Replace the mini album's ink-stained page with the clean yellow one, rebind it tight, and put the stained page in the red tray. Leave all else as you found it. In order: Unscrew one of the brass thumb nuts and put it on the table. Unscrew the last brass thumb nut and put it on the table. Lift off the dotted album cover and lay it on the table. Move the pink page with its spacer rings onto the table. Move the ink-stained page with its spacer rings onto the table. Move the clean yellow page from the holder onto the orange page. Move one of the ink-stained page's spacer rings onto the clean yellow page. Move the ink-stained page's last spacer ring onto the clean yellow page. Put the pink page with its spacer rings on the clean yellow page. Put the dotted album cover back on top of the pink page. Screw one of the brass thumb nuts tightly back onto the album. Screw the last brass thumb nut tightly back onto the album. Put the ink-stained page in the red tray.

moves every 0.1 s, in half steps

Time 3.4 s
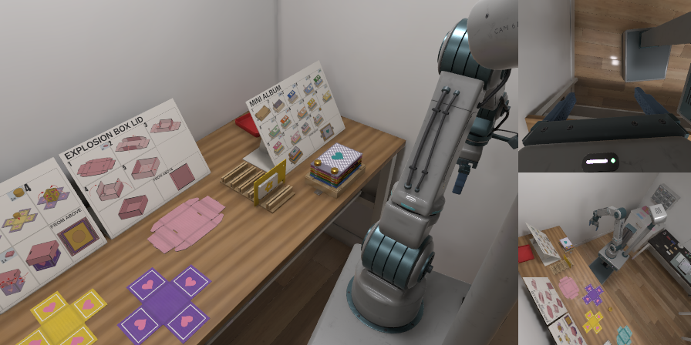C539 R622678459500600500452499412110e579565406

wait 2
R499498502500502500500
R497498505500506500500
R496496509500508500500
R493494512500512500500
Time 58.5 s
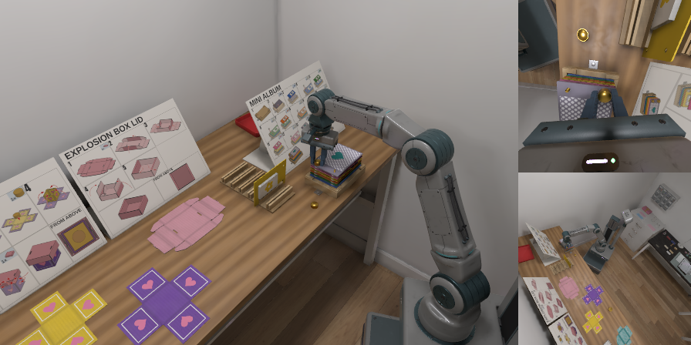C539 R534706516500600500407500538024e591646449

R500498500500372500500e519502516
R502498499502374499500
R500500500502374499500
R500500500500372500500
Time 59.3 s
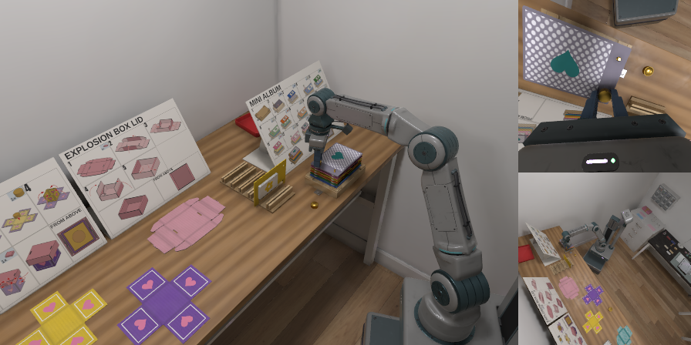C539 R534706516500600500481500402024e597648455

R500498500502372499500
R500498500500374500500
R500498500500374500500
R500498500500374500500e520510521
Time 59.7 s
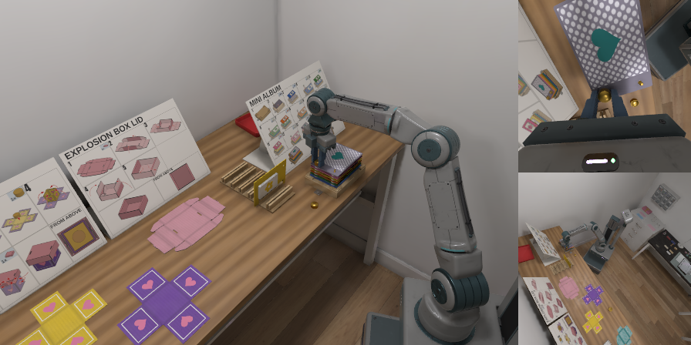C539 R534706516500600500564500424024e600649458

R500500500501372502500
R500500500500372500500
R500498500500378500500
R500498500500398500500
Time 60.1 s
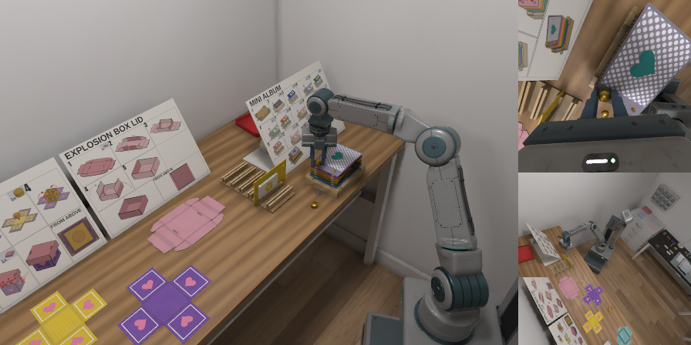C539 R533706516500600500600500501024e603651463

R502498499501428502512
R500500500500482500500
R500500500500536500500
R498500499500584500500e490494488
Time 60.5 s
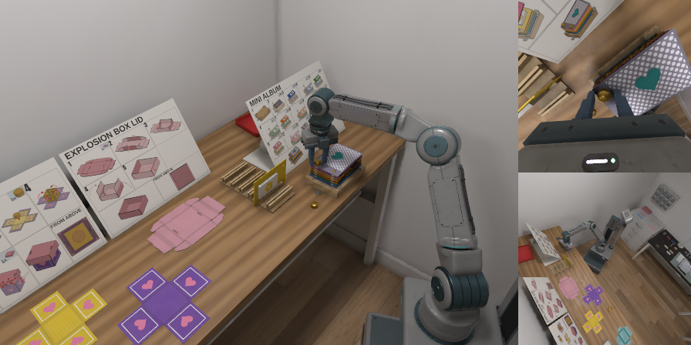C539 R534706516500600500598500520036e604652463

R502498499500612500500
R500500500500624500500
R500500500500626500500
R499500498500626500500
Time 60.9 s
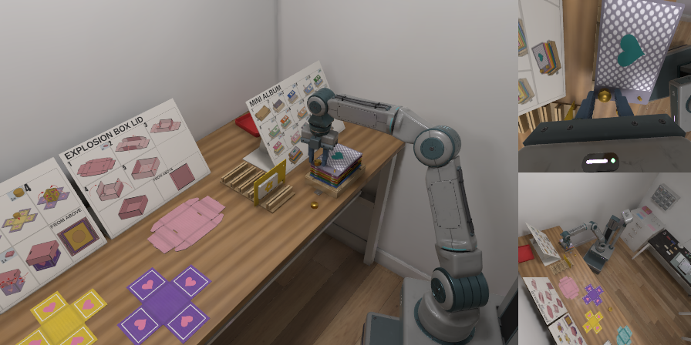C539 R534706516500600500581500442036e601650459

R500498500500626500500
R500500500500626500500
R500498500498628501500e488496487
R500500500498628501500
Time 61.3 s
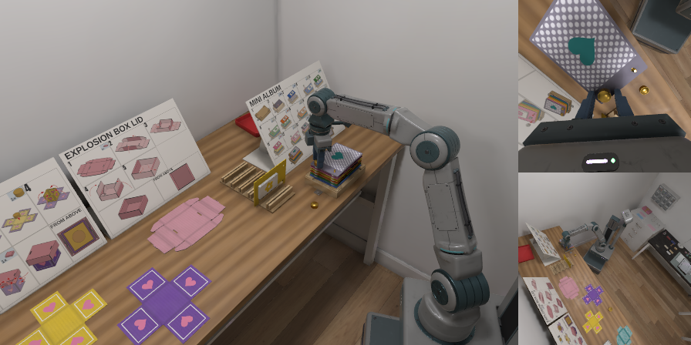C539 R534706516500600500507500400036e598648455

R501500502498626501500
R500500500500626500500
R500498500500626500500
R500500500500628500500
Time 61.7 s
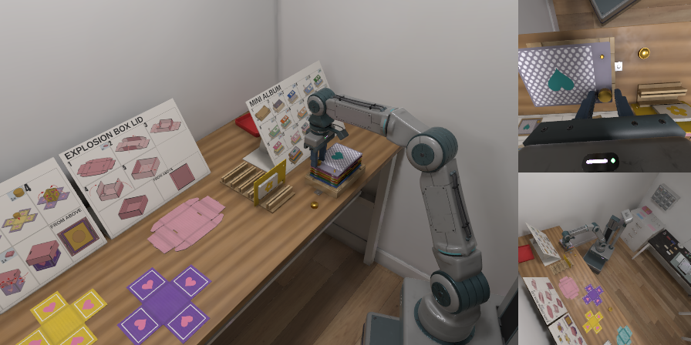C539 R534706516500600500427500432036e595647452

R500500500500628500500
R500500500498626501500e490498493
R500498500498626501500
R500500500500626500500
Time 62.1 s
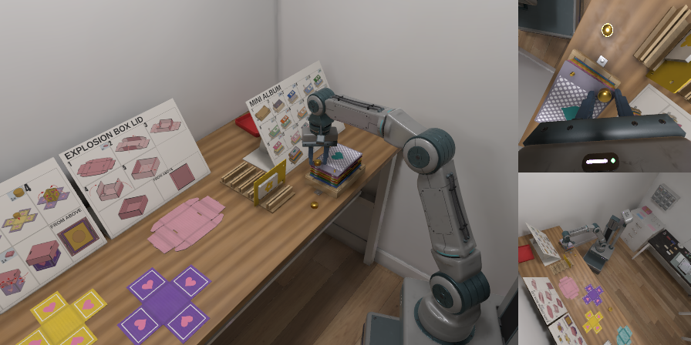C539 R534706516500600500401500513036e592647450

R499500498500628500500
R499500498500628500500
R502500501500626500500
R500500500500626500500e492500492
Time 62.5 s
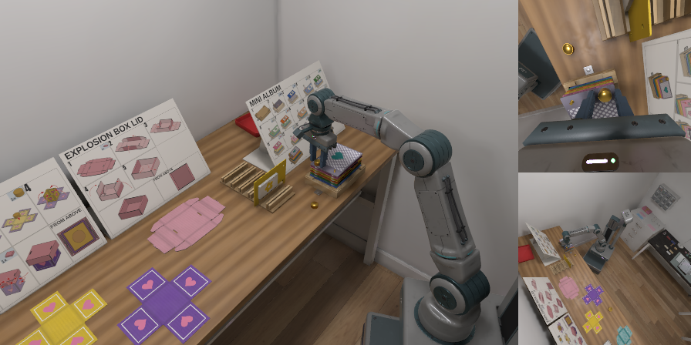C539 R534706516500600500448500585036e589646447

R500498500500626500500
R500498500500628500500
R498500501500622500500
R500500500501602502500
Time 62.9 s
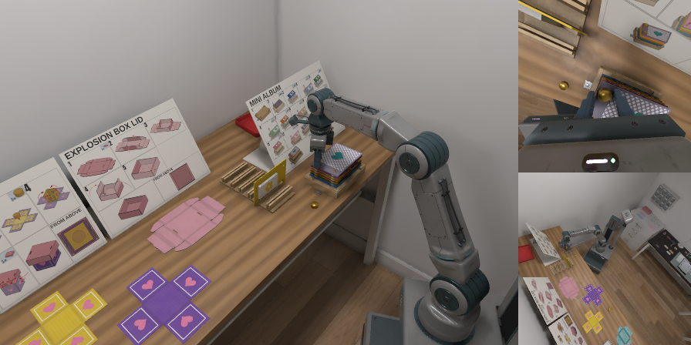C539 R534706516500600500532500595036e586646446

R500500500501576502500
R500498500500542500500
hold
R500502500500502500500
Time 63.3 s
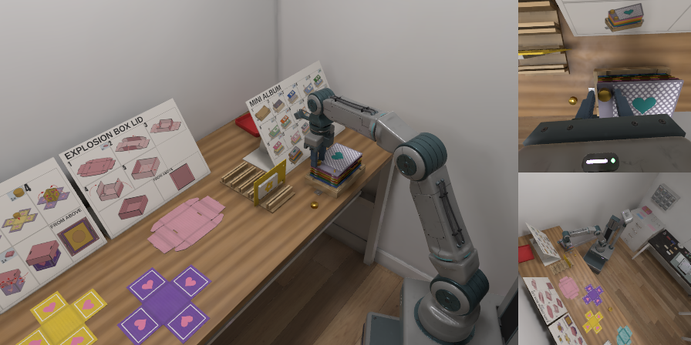C539 R534706516500600500563500578036e585646445

hold
hold
R500500500500474500482
R500500500500446500500
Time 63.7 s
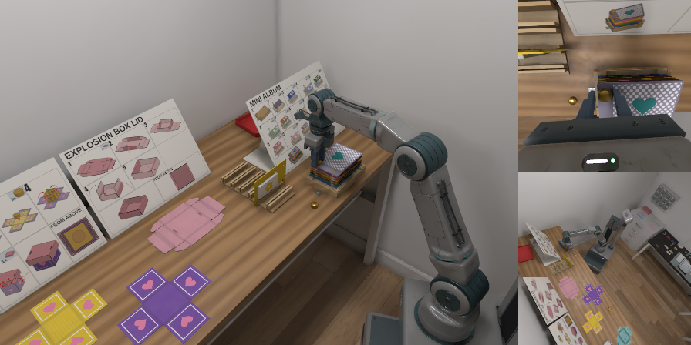C539 R534706516500600500559500581025e585646444

R500500500500412500500
R500500500500390500500
R500500500500376500493e518500514
R500500500502374499504
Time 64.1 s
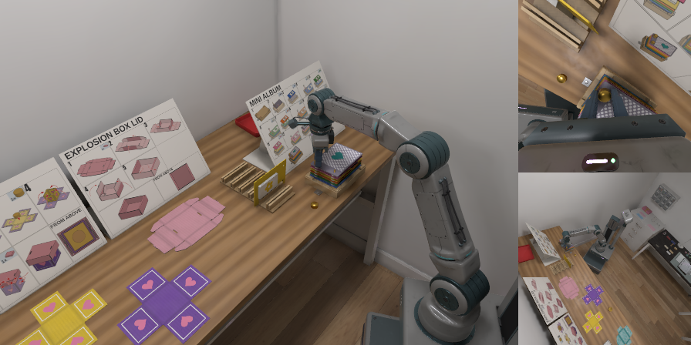C539 R534706516500600500492500600024e588646446

R500500500502374499500
R500500500502374499500
R500500500500372500500
R500500500500372500500
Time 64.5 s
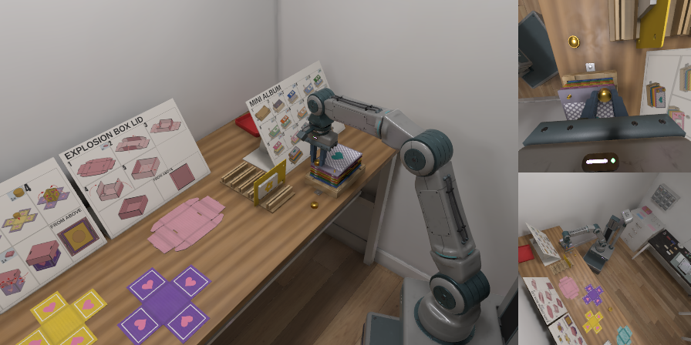C539 R534706516500600500425500566024e590646448

R500500500500372500500e519502516
R500500500500374500500
R500500500500374500500
R500500500500374500500
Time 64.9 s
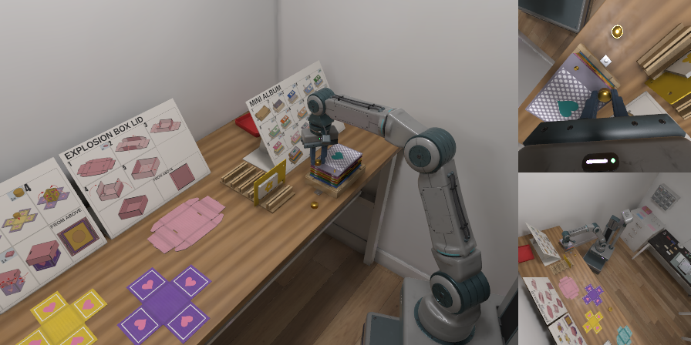C539 R534706516500600500404500473024e593647451

R500500500502372499500
R500500500502372499500
R500500500500372500500
R500500500500374500500e520508519
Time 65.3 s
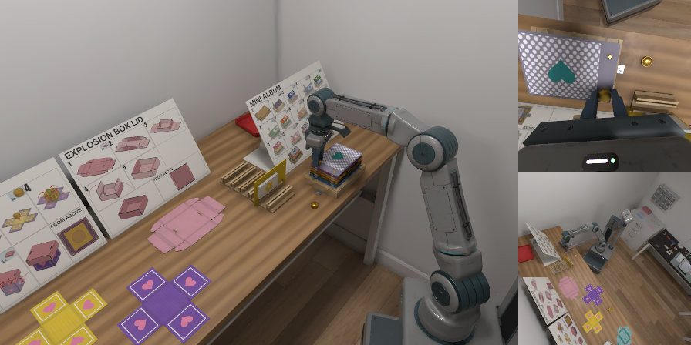C539 R533706516500600500461500408024e596647454

R500500500500374500500
R500500500500374500500
R500500500502372499500
R500500500500372500500
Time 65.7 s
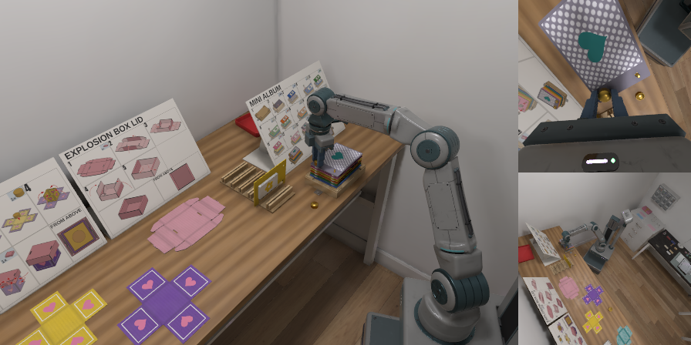C539 R534706516500600500546500411024e599649457

R500500500500374500500
R500502500501374502500e520510521
R500502500501372502500
R500502500500376500500
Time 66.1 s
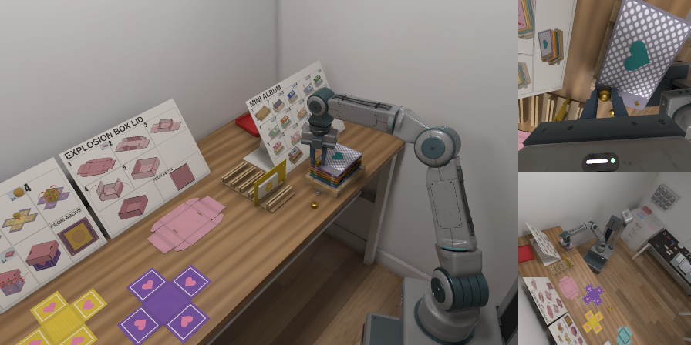C539 R534705516500600500598500480024e603651461

R500502500500398500500
R500502500500430500512
R500502500500482500500
R500500500500534500500
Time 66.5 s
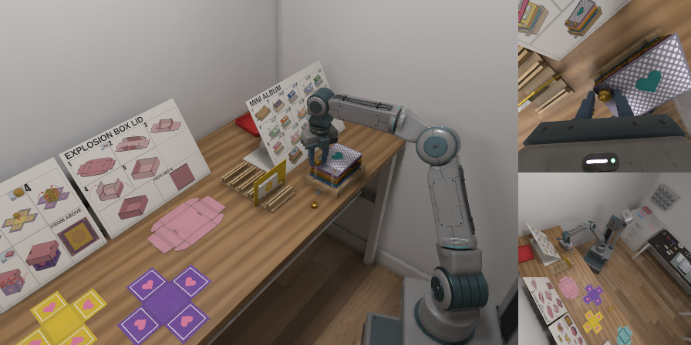C539 R534706516500600500596500529036e604652464

R499498498500582500500e494492487
R500498500500612500500
R500500500500626500500
R500500500500628500500
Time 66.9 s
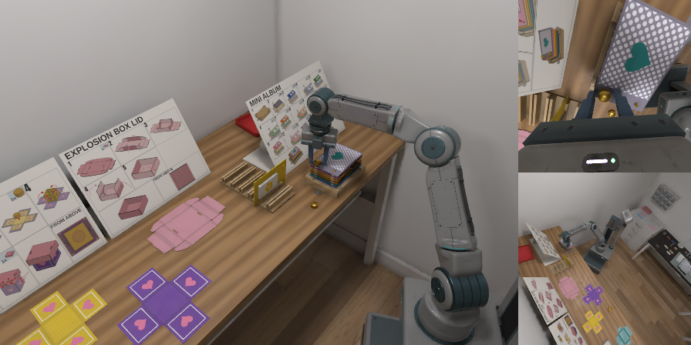C539 R534706516500600500592500461036e602650460

R500500500500626500500
R500498500500626500500
R500498500500626500500
R500500500500628500500e488494487
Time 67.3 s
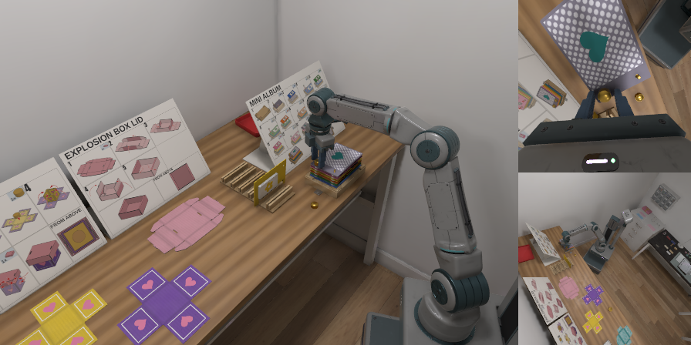C539 R534706516500600500529500404036e598648456

R500500500500628500500
R500500500500626500500
R499500498500626500500
R500500500500626500500
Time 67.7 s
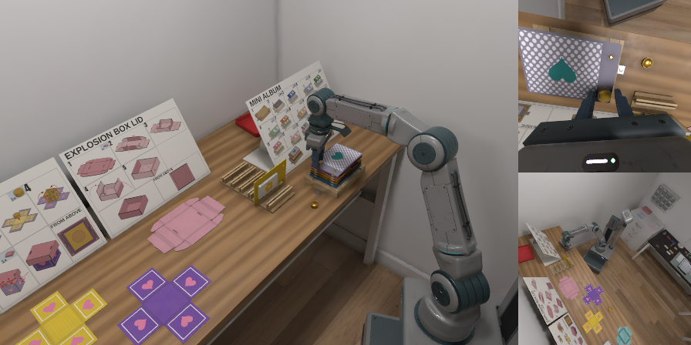C539 R534706516500600500444500417036e595647453

R500500500498628501500
R500498500499626502500
R500500500500626500500e491498490
R500500500500626500500
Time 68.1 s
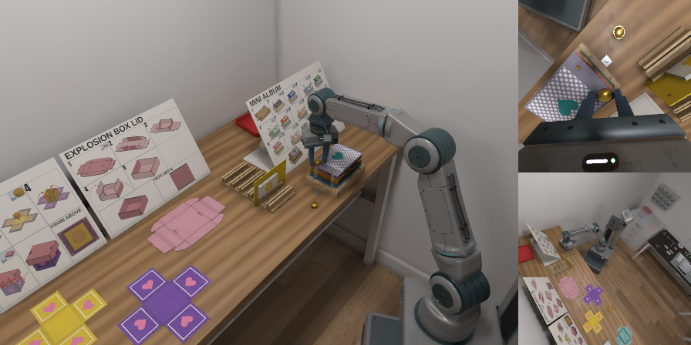C539 R534705516500600500400500491036e593647450

R500500500500628500500
R500498500500628500500
R500498500500626500500
R501500502500626500500
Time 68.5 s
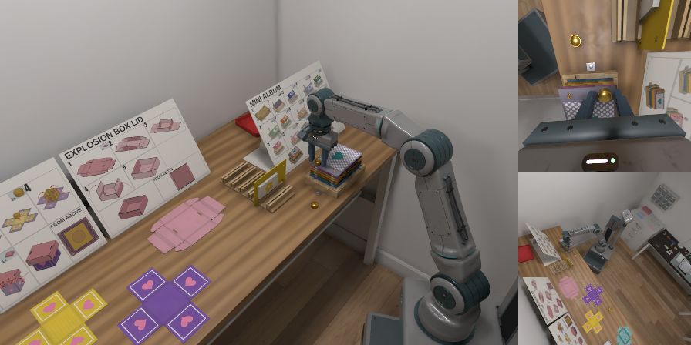C539 R534706516500600500430500572036e589646448

R500500500501626502500
R500500500501628502500e492500492
R500500500500628500500
R500500500498622501500
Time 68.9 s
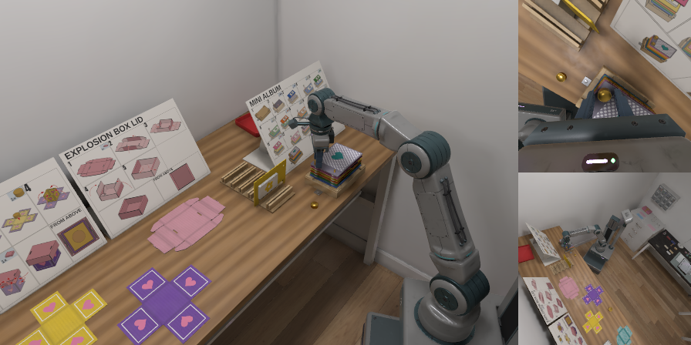C539 R534706516500600500512500599036e587646446

R498500499500602500500
R502498499500576500500
R500500500500542500500
hold
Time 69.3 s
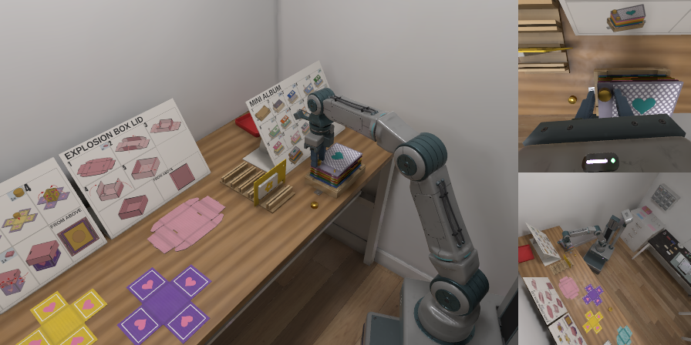C539 R534706516500600500562500578036e585646445

hold
hold
hold
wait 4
R500502500500476500482
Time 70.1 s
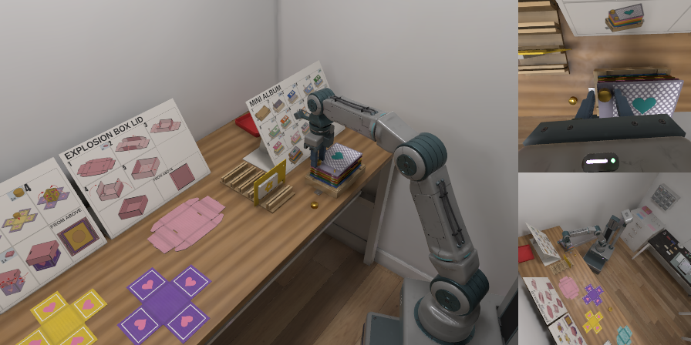C539 R534706516500600500563500578036e585646445

R500502500500448500500
R500502500500414500500
R500500500500390500500
R500500500500376500500
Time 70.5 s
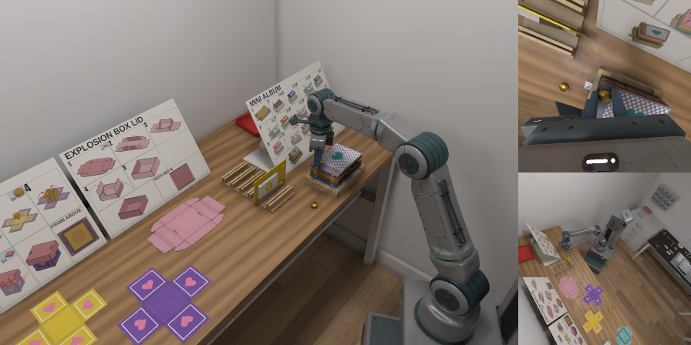C539 R533706516500600500514500599024e586646446

R500500500500372500493e520498513
R500500500500372500504
R500500500500374500500
R500500500502374499500
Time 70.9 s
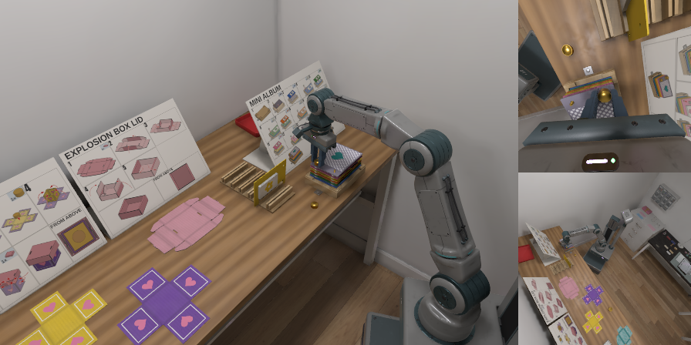C539 R533706516500600500432500574024e590646448

R500500500500372500500
R500500500500372500500
R500500500500374500500
R500500500500374500500e519504516
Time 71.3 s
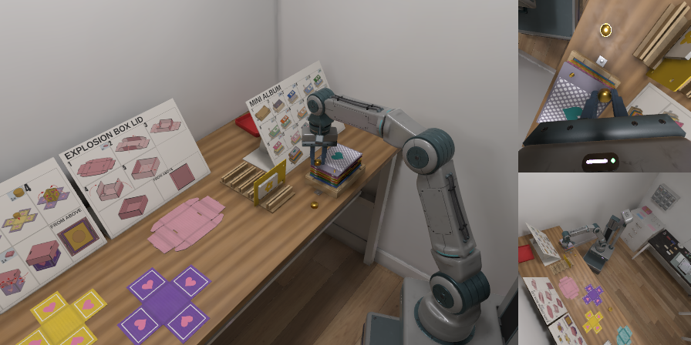C539 R533706516500600500400500494024e592647450

R500500500500372500500
R500500500500372500500
R500500500500374500500
R500500500500374500500
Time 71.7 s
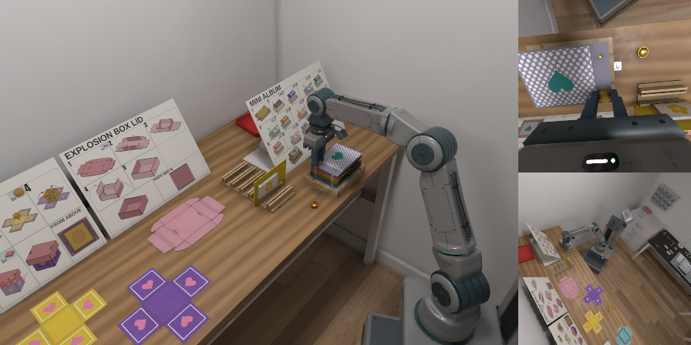C539 R534706516500600500441500419024e595647453

R500500500500372500500
R500500500500372500500e519506517
R500500500501374502500
R500500500501374502500
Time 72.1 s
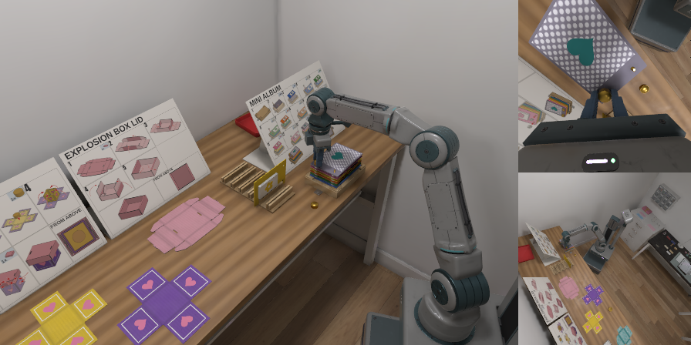C539 R534706516500600500526500403024e599648457

R500500500500372500500
R500502500502372499500
R500502500502374499500e520512521
R500502500500374500500
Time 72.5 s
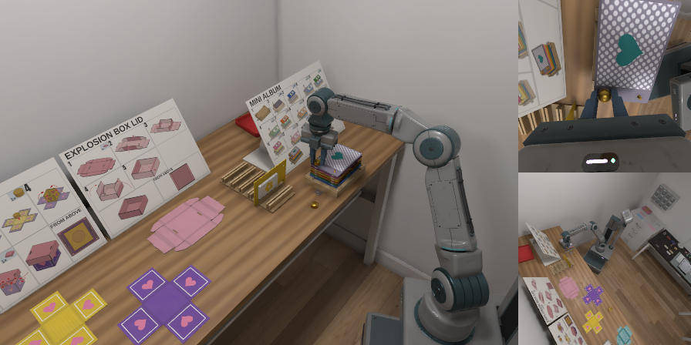C539 R534705516500600500591500459024e602650460

R500502500498376501500
R500502500500398500500
R500502500500428500512
R500502500500482500500
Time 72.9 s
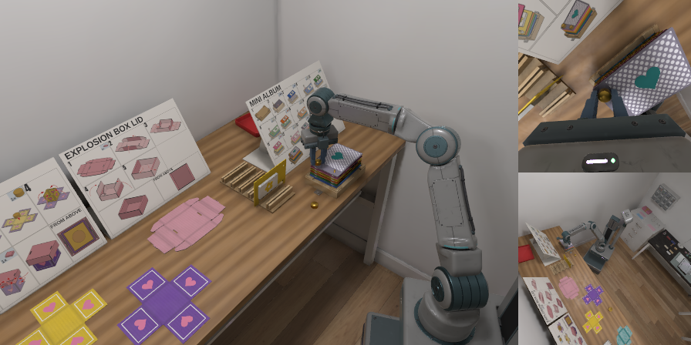C539 R533705516500600500596500528035e604652464

R500500500498536501500
R499498498500584500500
R500498500500612500500
R500500500500624500500
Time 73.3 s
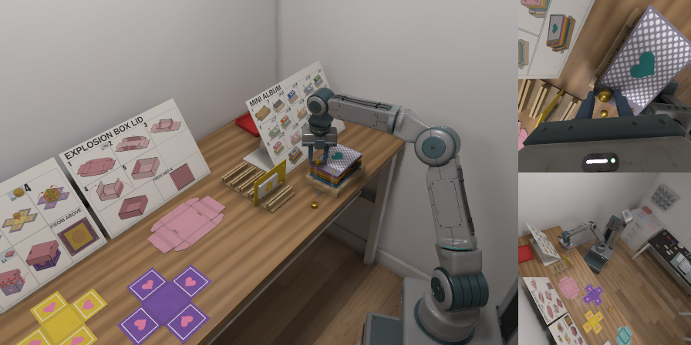C539 R534706516500600500598500482036e602651461

R500500500500626500500e489490482
R500500500500626500500
R500498500500626500500
R500498500500628500500
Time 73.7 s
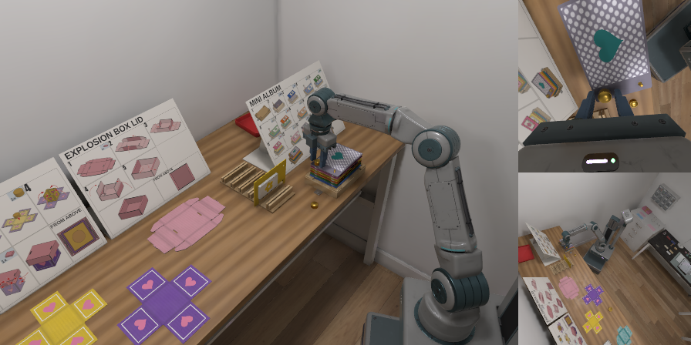C539 R534706516500600500549500413036e599649457

R500500500500628500500
R500500500500626500500
R499500498500626500500
R500500500498626501500e489498489
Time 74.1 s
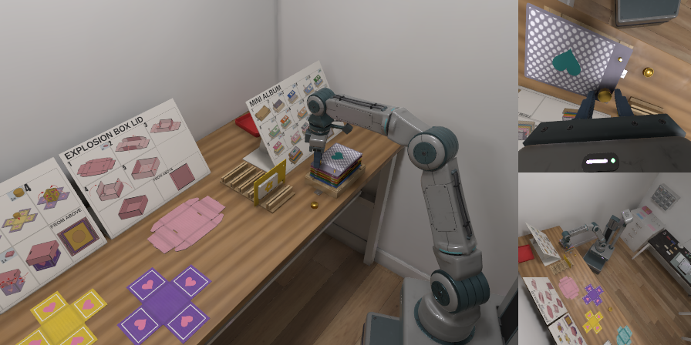C539 R534706516500600500474500403036e596647453

R500500500498628501500
R501500502500628500500
R499498498500626500500
R499498498500626500500
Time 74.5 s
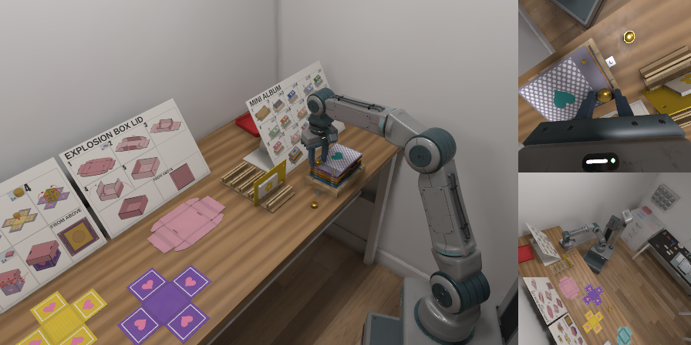C539 R533706516500600500409500460036e593647451

R501500502500626500500
R500500500500626500500e492498492
R500500500500628500500
R500500500498628501500
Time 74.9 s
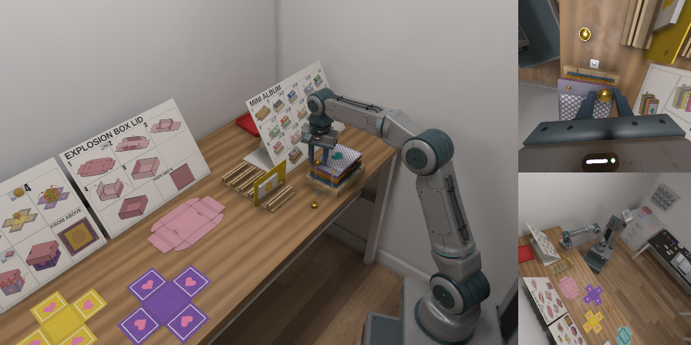C539 R534706516500600500416500555036e591646449

R498500499501626502500
R500500500501626502500
R500498500500626500500
R500500500498628501500
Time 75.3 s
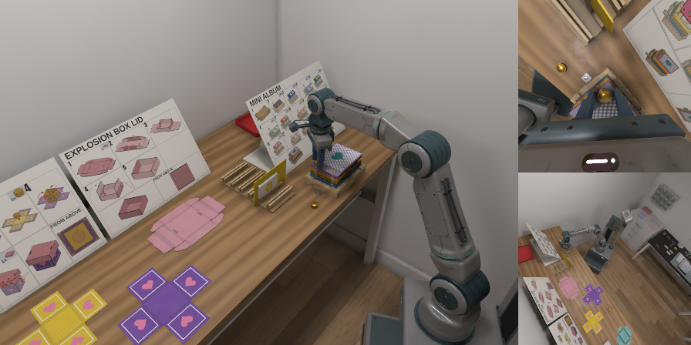C539 R534706516500600500489500599036e587646446

R500500500500624500500
R502500499500602500500e494500493
R500500500500574500500
R502500501500542500500
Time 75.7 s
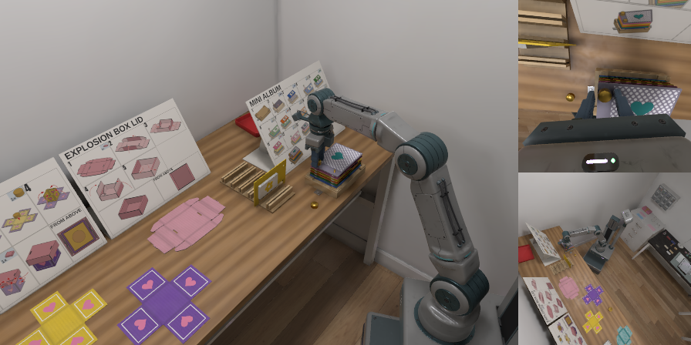C539 R534706516500600500557500582036e586646445

hold
hold
hold
R500500500500474500482
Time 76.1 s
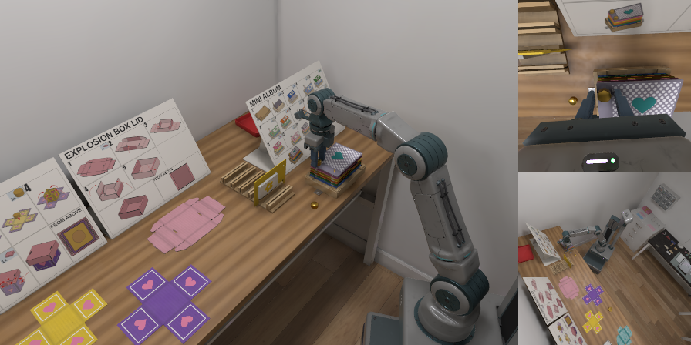C539 R534706516500600500563500578036e585646445

R500500500500446500500
R500500500500412500500
R500500500500390500500
R500500500500376500500
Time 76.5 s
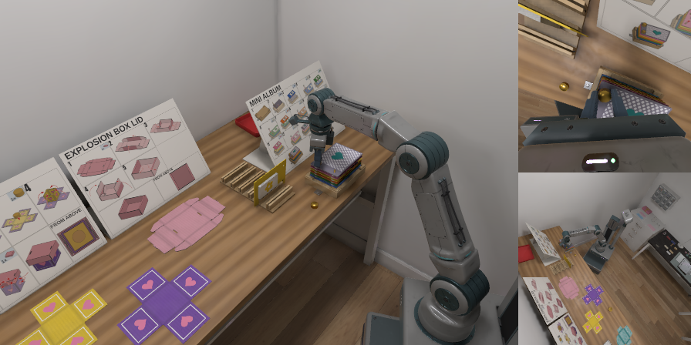C539 R534706516500600500514500599024e587646446

R500500500502374499494
R500500500502374499500e518500514
R500500500500374500500
R500500500500372500500
